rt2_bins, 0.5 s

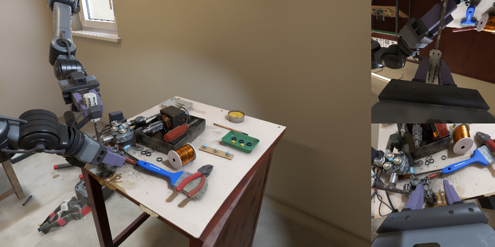R 304 56 57, 5 72 -70, 100 -8 -2, 50. L 253 53 187, 92 -30 -25, 31 95 1, 28. Base. Camera 768 -255 440, -51 72 -47, 81 59 1

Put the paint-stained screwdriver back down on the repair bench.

0 128 128 128 128 128 128 119 132 140 128 128 128 128 255 128 128 128
